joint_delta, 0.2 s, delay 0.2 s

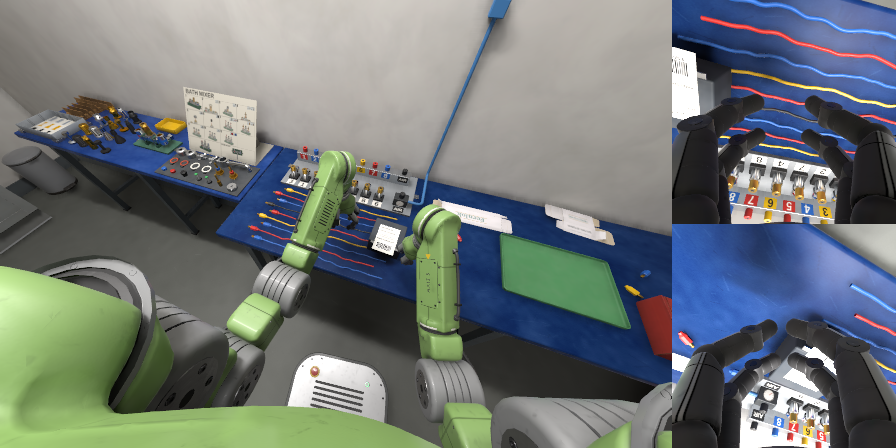R joints -10 -24 62 84 121 137 26, 481 -156 134, 25 -7 -97, -30 94 -15, 7, tips 18 -13 146, 18 10 146, -18 11 146, -18 -11 146. L joints -12 2 59 56 125 143 49, 558 87 150, 10 -5 -99, -4 100 -5, 36, tips 18 26 146, 18 -26 147, -18 -26 147, -18 26 147. Torso joints 706. Base. Head 11 54. Camera 105 15 764, 58 12 -81, 20 -98 0

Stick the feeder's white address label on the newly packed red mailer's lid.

R301431433610427313545533t500486501i500517501m500516501r500484501 L500501499500501499501500t500501500i500500500m500499500r500500500 B500500500
